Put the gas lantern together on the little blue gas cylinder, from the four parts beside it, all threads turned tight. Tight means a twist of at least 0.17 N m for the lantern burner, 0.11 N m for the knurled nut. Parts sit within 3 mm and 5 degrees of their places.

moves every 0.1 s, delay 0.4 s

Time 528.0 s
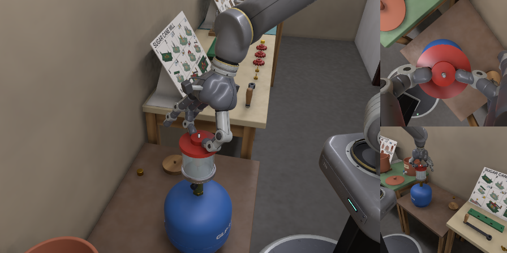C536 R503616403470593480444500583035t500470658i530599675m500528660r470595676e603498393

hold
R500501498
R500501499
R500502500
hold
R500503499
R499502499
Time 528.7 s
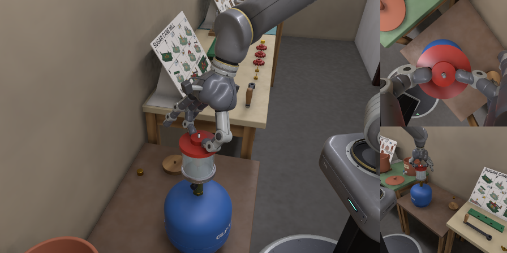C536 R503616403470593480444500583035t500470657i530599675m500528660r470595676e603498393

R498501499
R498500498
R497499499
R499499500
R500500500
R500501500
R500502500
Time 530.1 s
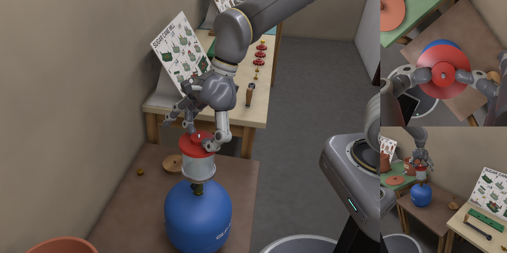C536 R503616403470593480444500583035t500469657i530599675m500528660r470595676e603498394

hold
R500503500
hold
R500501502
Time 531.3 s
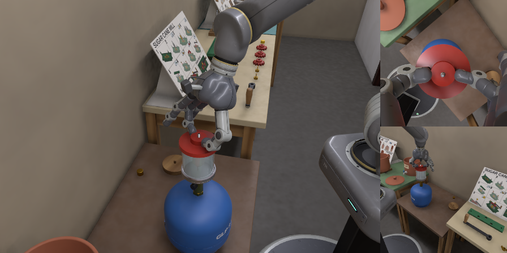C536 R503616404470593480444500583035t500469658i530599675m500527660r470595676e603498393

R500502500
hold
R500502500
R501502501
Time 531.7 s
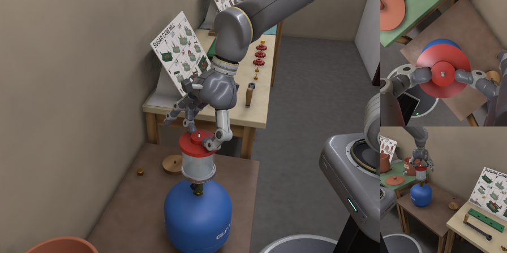C536 R503616404470593480444500583035t500469658i530599675m500527660r470595676e603498393

hold
R501501500
R502500500
hold
R500500500
R500501500
R500502500
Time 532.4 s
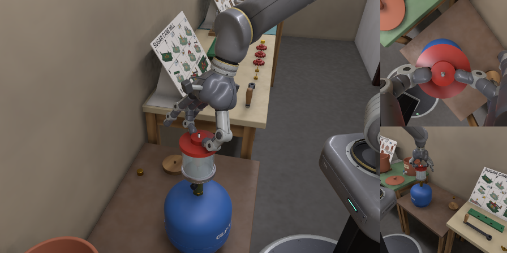C536 R503616404470593480444500583035t500469658i530599675m500527660r470595676e603498393

hold
R501502499
R502500498
hold
R502500498
R502499497
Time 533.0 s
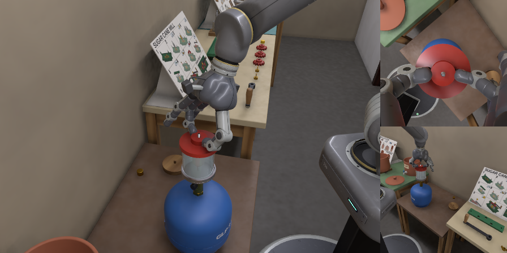C536 R503616404470593480444500583035t500469657i530599675m500527660r470595676e603498393

R501499498
R500500499
R499501499
R500502499
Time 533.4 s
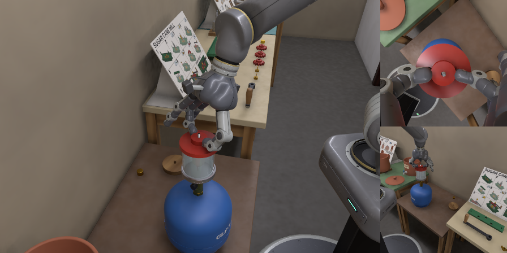C536 R503616404470593480444500583035t500470658i530599675m500528660r470595676e604498393

R500503499
hold
R501501497
R501500496
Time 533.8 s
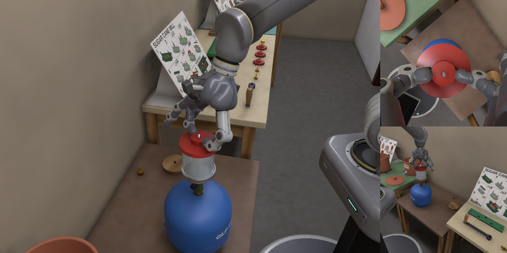C536 R503616403470593480444500583034t500470657i530599675m500528660r470595676e603498393

R500500497
R500501499
hold
R500502499
hold
R500503499
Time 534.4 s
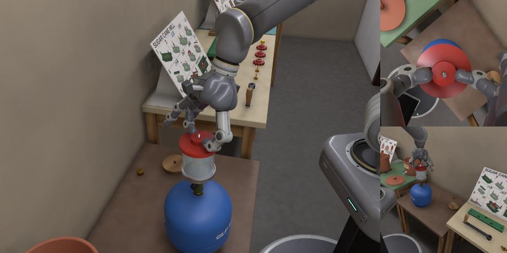C536 R503616403470593480444500583034t500471657i530599675m500528660r470595676e603498393

R500502498
R499501497
R500501498
R500501499
hold
R500502499
R500503499
R499502498
R498501497
R498501496
R498500495
R498499497
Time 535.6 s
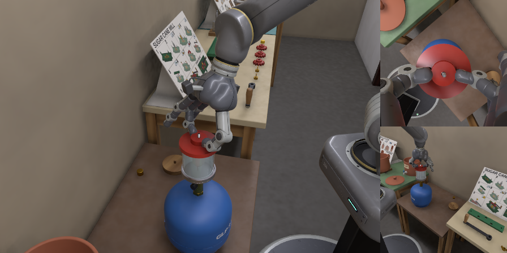C536 R503616403470593480444500583034t500470657i530599675m500528659r470595676e603498393

R499500500
R500501500
hold
R500502499
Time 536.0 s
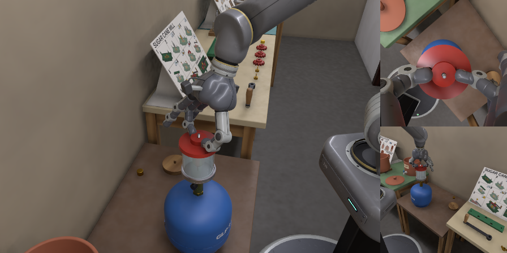C536 R503616403470593480445500583034t500471657i530599675m500528659r470595676e603498393

hold
R499502499
R498501498
R498500498
R499500499
R500501500
R500502500
hold
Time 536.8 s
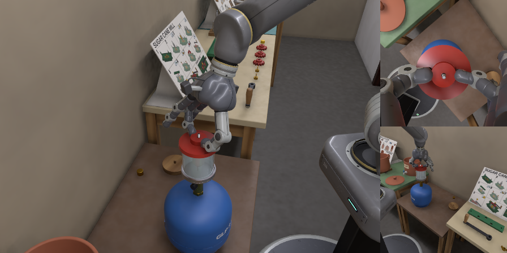C536 R503616403470593480444500583033t500471657i530599675m500527659r470595676e603498393

R499503500
R498502500
R499500500
hold
R500502500
hold
R500503500
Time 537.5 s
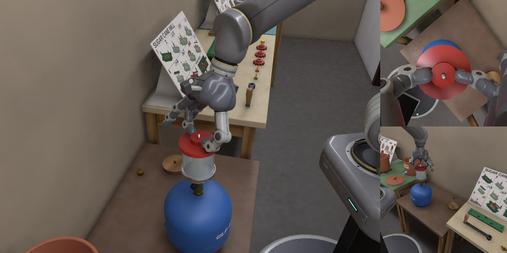C536 R502616403470593480444500583033t500470657i530599675m500527659r470595676e603498393

hold
R498501500
R499500501
R500501501
hold
R500502501
hold
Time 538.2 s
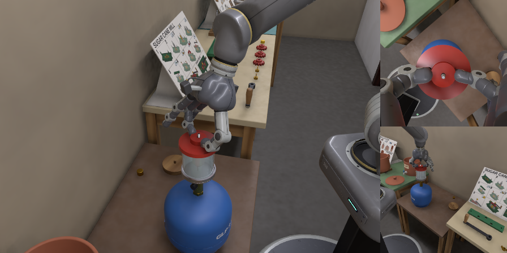C536 R502616403470593480444500583033t500470657i530599675m500527659r470595676e603498394

hold
R499501501
R498501502
R499500503
R499499502
R500500501
R500501500
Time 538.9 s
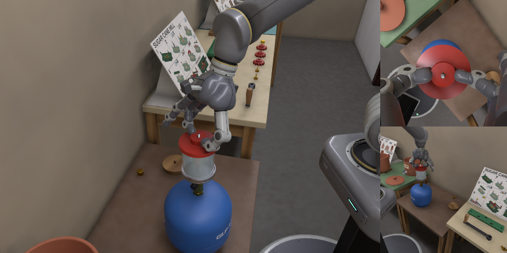C536 R502616404470593480444500583033t500470657i530599675m500526659r470595676e602498394

hold
R500502500
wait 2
R500500500t500504499m500493497
Rt500501500m500498500
Rt500499500m500501500
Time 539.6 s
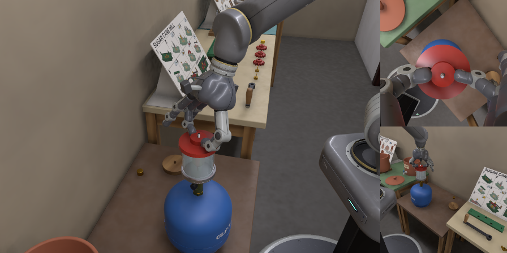C536 R502616404470593480444500583035t500469658i530599675m500527660r470595676e602498394

Rt500497500m500502500
Rt500496500m500503500
Rt500495501i500503498m500506500r500504498
Rt500490508i500514491m500512507r500516491
Rt500490508i500516490m500513508r500520489
Rt500491507i500516489m500512508r500519488
Rt500493504i500513490m500510506r500514490
Rt500493502i500509492m500509505r500506495
Rt500495501i500506495r500505496
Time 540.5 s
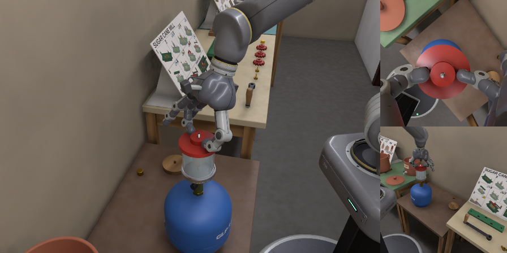C536 R502615404470593480444500583047t500464660i530607670m500534662r470605671e603498393

R500505499t500497498r500505496
R500500499t500499497m500508504r500504496
R499493500
R499487500t500500501r500503497
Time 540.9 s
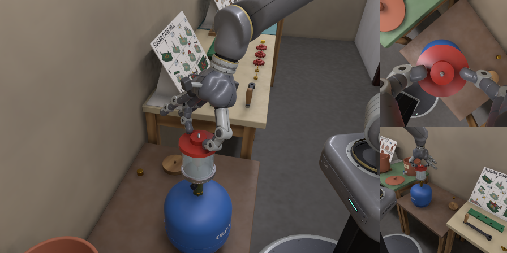C536 R502614404469593480444500583055t500460663i530622659m500538666r470620661e604498393

R500484500t500500503m500498498r500505496
R500484500m500494497
R500487500m500494497r500503497
Rm500496498
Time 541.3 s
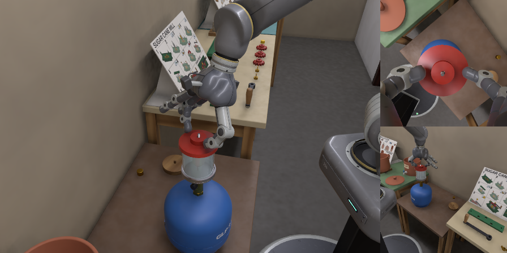C536 R502612404470593480444500583063t500459660i530624657m500545670r470621660e605498392

R500498500
hold
hold
Rt500499501m500501500
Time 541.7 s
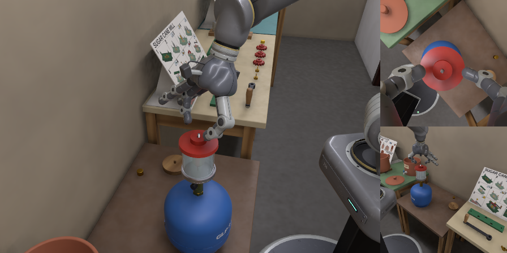C536 R502606404470593480444500583058t500458664i530624657m500540667r470625657e608497391

Rt500491507m500509506
Rt500473514m500527513
Rt500460513m500536512
Rt500459505m500540504
hold
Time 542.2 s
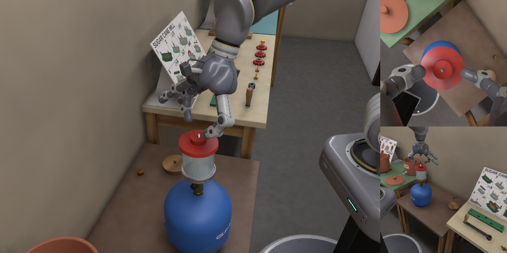C536 R502606404470593480444500583062t500457665i530624657m500541668r470625656e608497391

Rt500488498
Rt500495499
Rt500498499
R499498501500497500500t500505499m500493500
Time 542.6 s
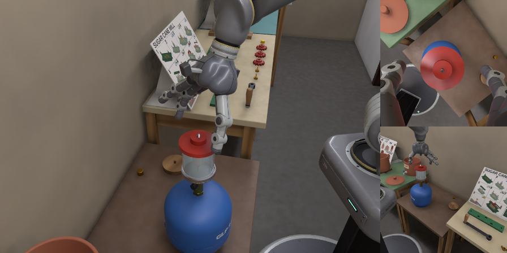C536 R502606404470593480444500583152t500412677i530624657m500587678r470625656e608497391

R496490506501487499500t500512500m500487501
R491487514502477498500t500511500m500488500
R483498529505470495500t500510500m500489500
R476511540508467493500t500508500m500489500
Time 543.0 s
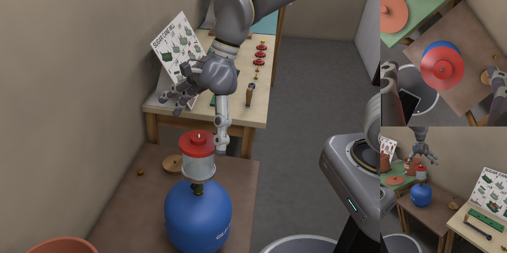C536 R502605404470593479443500582152t500409676i530624657m500588678r470625656e607497391

R473518544509465494500t500507500m500489500
R474520544510464496500t500506500m500489500
R476523542512463498500t500507499m500489499
R477528539513463499500t500507499m500489499
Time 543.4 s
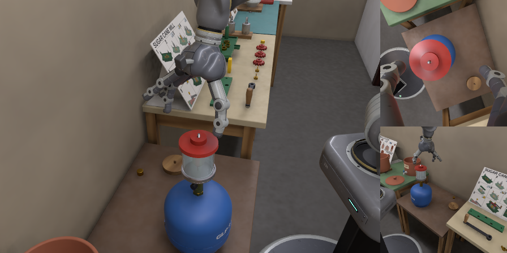C536 R496604415486596477414500551126t500423676i530624657m500572678r470625656e591500400

R479531535513464501500t500508499m500488500
R481534533512464503500t500509500m500487501
R483537532512463505500t500509500m500488500
R483540531511463506500t500510500m500488500
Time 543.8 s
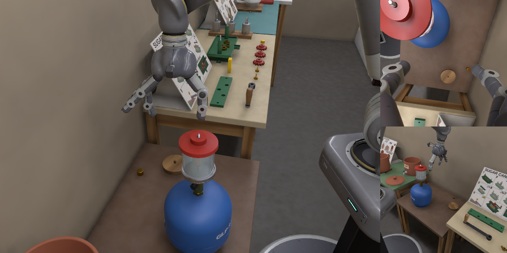C536 R485615434500599489400500497104t500431676i530624657m500558678r470625656e570508411

R484542529510464508500t500510500m500488500e491512520
R485543529510464509500t500510500m500488500e495512525
R486543529508463511500t500509500m500495500e497515530
R486544528506464512500t500512500m500495500e499519537
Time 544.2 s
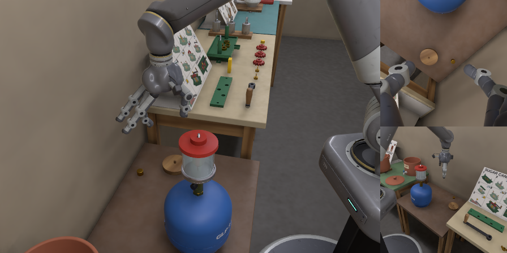C536 R477631449497600505417500444080t500440676i530624657m500543678r470625656e561515417

R485546527505467511500t500512500e500527545
R483549523503472510500t500512500m500497500e498535549
R481552516501481508500t500512500
R481553510501490506500t500502499i500499501m500494499r500498502
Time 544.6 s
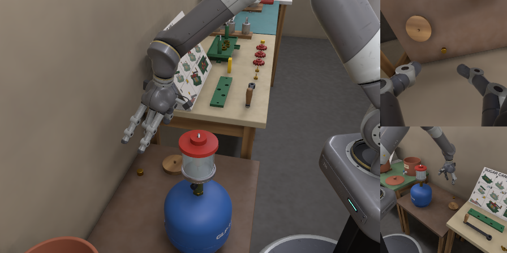C536 R469651462479597509460500408059t500452676i530624657m500534678r470625656e558523431

R481551504t500503500i500500499m500499500r500500501
R482547501500499502500t500503499i500499500m500497499r500499501
R486538500t500508499i500496503m500492498r500497503
R490527500t500501500i500501499m500501500r500500499
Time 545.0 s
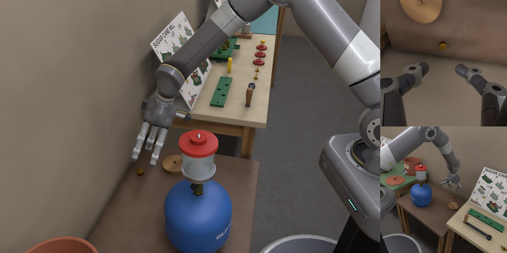C536 R461674470468595503490500401043t500464676i530624657m500530678r470625657e553540449

R495512499t500501500i500502499m500505501r500502498
R498503499
Rm500503501
hold
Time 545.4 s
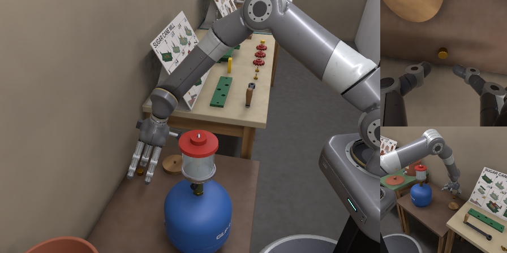C536 R455691470467594503491500400034t500468675i530622659m500524677r470622659e545555452

R499503500
R495514501
R490525501
R489527501
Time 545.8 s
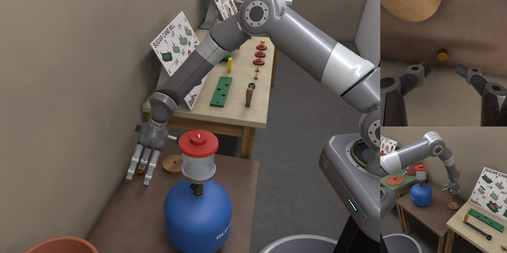C536 R454692470466594503491500400040t500467675i530625657m500531678r470625657e544555452

R492521501
R494515501
R496511500
R498507500
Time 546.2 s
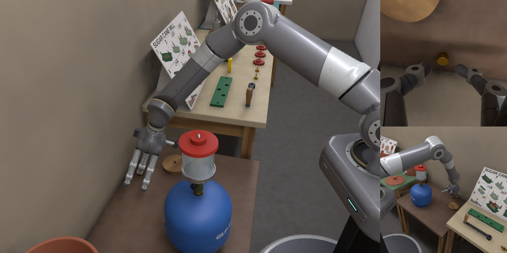C536 R451701470467594503491500400040t500467675i530625657m500531678r470625657e540564452

hold
Rt500500501
hold
Rt500504501m500495500
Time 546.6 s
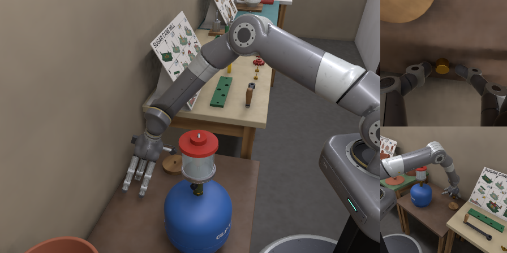C536 R449706471466594503491500400040t500467675i530625657m500530678r470625657e538569452

Rt500504500
Rt500505500m500494500
R500501499500500500500t500505500m500495500
Rt500505500m500495500
Rt500505500m500495500
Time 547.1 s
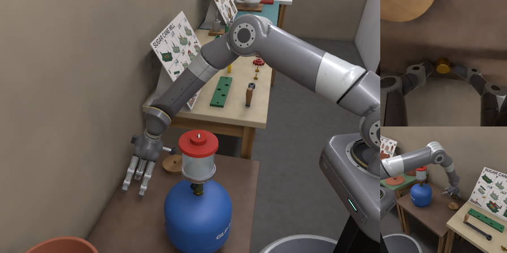C536 R449706471466594503491500400035t500469676i530625657m500527678r470625657e538568452

Rt500505500m500495500
Rt500505500m500494500
Rt500501499m500498499
Rt500505498i500498502m500493497r500497502
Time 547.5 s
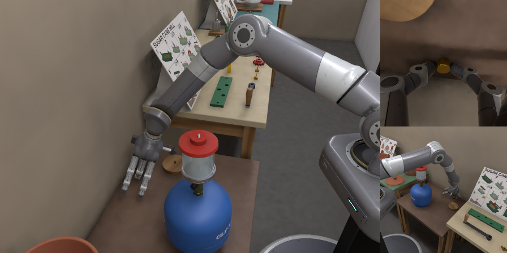C536 R449706471466594504491501400025t500474676i530625657m500521678r470625657e538568452

Rt500508497i500494505m500487495r500493506
Rt500510496i500493506m500485494r500493506
Rt500510497i500492506r500492506
Rt500510497i500492506r500492506
Ri500492506r500492506
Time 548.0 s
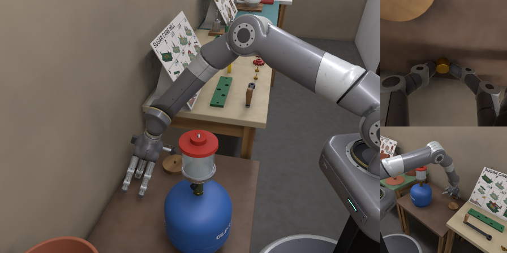C536 R449706471466594504491500400020t500475676i530622659m500519678r470622659e538568452

Ri500492505r500492505
Ri500492505r500492505
R501498499i500492505r500492505
R506486499i500492505r500492505
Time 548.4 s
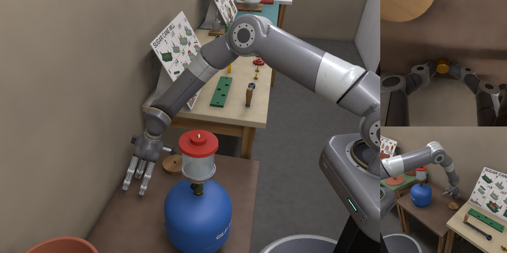C536 R449706471466594504491500400019t500476675i530613667m500518678r470612667e538568452

R510470499t500508498m500488496r500493504
R515456499t500507498m500490496r500496502
R518450497500501500500t500506498m500491497
R519446493499502500500t500507498m500490496r500499500
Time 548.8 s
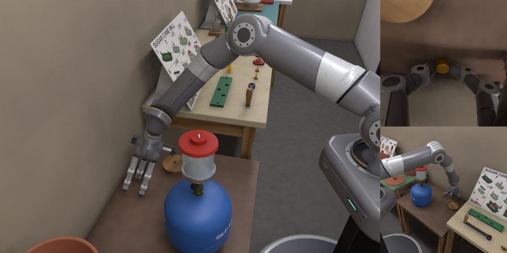C536 R450704470466594503491500400019t500476675i530603673m500518678r470602673e539566452

R520445489499504499500t500508498m500488496r500499500
R521447484500507499500t500509497m500486495r500498500
R520449479500509499500t500510497r500497501
R520450474499511499500
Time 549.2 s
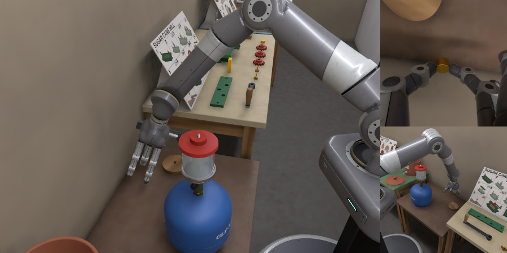C536 R458683469465594504489500401020t500476676i530599675m500519678r470598675e548546450

R520452471499513499500
R519454468500515499500t500509497
R519455466500516499500
R519454465500516499500
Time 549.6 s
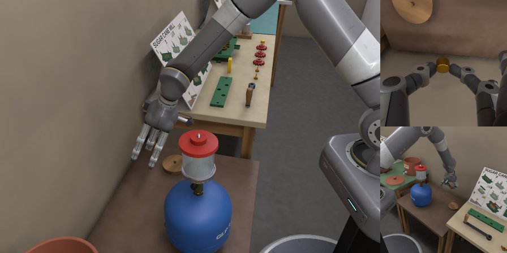C536 R467660461466594508476500403019t500476676i530599675m500519678r470595676e558525436

R519455466500516499500
R519455466499516499500
R519455465499516499500
R519455465500517499500
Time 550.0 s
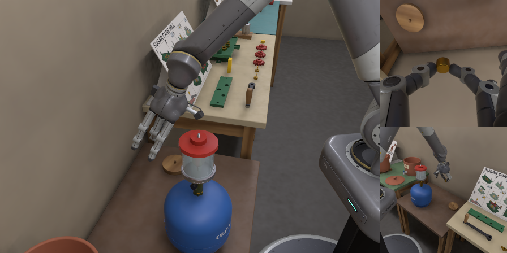C536 R476640447469594516454500411019t500476676i530599675m500519678r470594676e569510415

R519456465500517499500
R520458464500516499500
R522462464500516498500
R521469466500515498500
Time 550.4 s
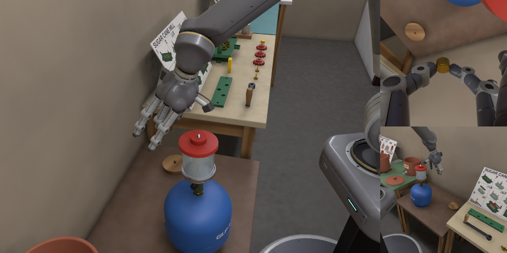C536 R485620432473594523434499425019t500476676i530599675m500519678r470594676e584501400

R519478469500513499500
R517488475500510499500
R514495481500507499500
R507498490
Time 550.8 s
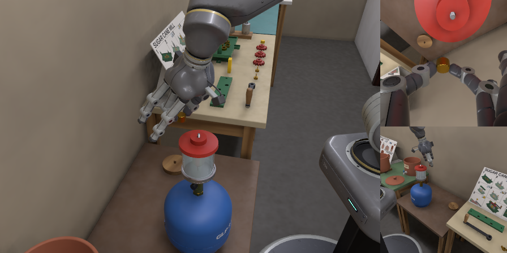C536 R494604417480594528418500442019t500476676i530599675m500519678r470594676e598498393

Rt500508497m500487495
Rt500505499m500492497
Rt500504499i500502499m500493498r500503499
R501500498499501500500i500503498r500505498
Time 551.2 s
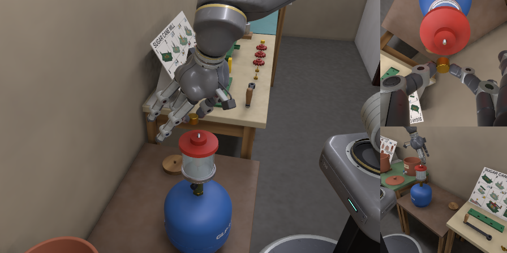C536 R500601409483594531413500451019t500476676i530599675m500519678r470594676e603498391

R504503491i500504497r500506497
R507505485500500500500
R507507486i500500499r500503498
R505508492
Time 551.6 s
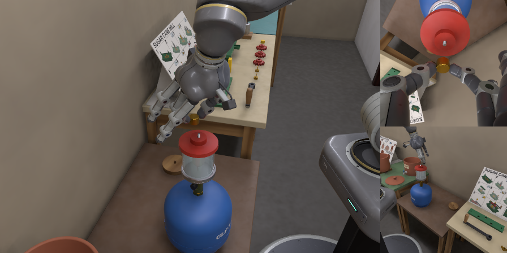C536 R500601409484594530412500452020t500476676i530601674m500519678r470597675e603498391

R502506497
hold
hold
hold
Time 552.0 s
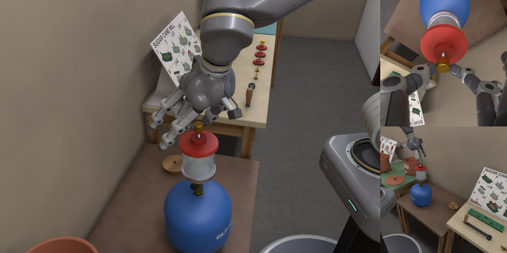C536 R503604403483594530412500452020t500476676i530602672m500519678r470601673e604498390

hold
R499500500
R499501500
R500503500
R500503500
R500503500
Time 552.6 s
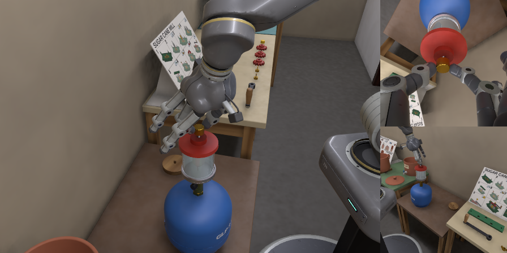C536 R503604403484594530412500452020t500476676i530602672m500519678r470602673e604498390

R500503500
R500503500
R500502500
R500501500
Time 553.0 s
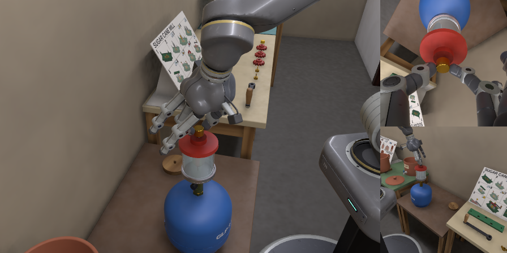C536 R503605403484594530412500452020t500476676i530602672m500519678r470602673e603498390

R500501500
hold
Rt500505498i500499501m500492497r500499501
R500501500500501500500t500507498i500497502m500489496r500497502
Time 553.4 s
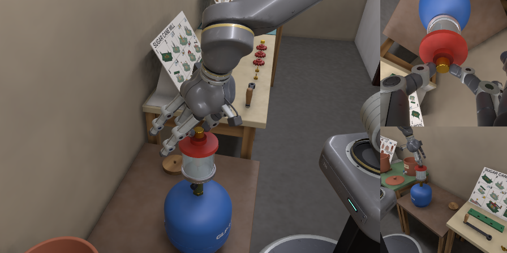C536 R503606403484594530412500452020t500476676i530602672m500519678r470602673e603498390

R500501500500504500500t500508497i500495503m500488495r500495502
R499501500500511500500t500509497m500487495r500495502
R498502500499528499500t500510497i500496502m500485494
R498501500497544499500r500498501
R498501501493550500500t500509497
R498501502491551502500m500486495
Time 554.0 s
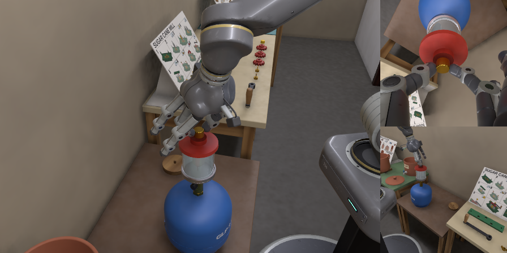C536 R503607403486594531409500459019t500476676i530598675m500519678r470597675e601498391

R499501502490552503500
R500501502491551505500
R500501502492551507500
R501501502493551508500
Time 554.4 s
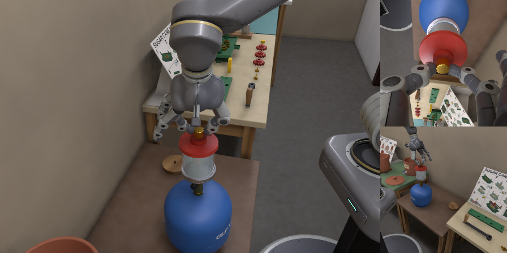C536 R503607404507597525404499529019t500476676i530596676m500518678r470595676e588500393

R501501501495551510500
R501501500497551510500
R501501499499549507500
R500501499500547503500
